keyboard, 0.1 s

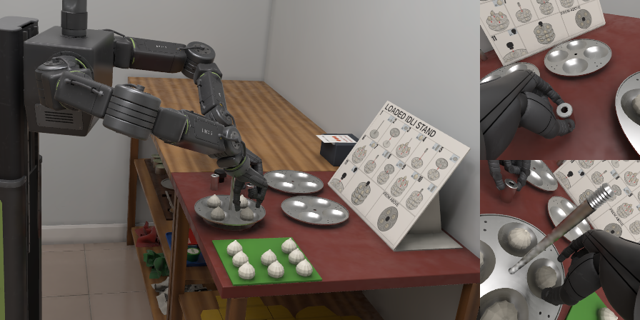R 82 646 1493, 0 100 0, 86 0 51, 30, tips 12 10 104, 13 68 106, 5 37 58, -8 34 51, -18 34 46. L 90 666 1674, 6 88 -47, -99 0 -13, 12, tips 13 -22 105, 13 -56 105, 5 -37 63, -8 -34 56, -18 -33 50. Base. Camera 703, 3 33 94, 100 -9 0

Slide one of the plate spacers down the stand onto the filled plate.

R> d2 r5 s12 i1 j1 z3 middle 0 0 2 ring 0 0 1 L> r1 x5 thumb 0 -1 0 index -1 -3 0
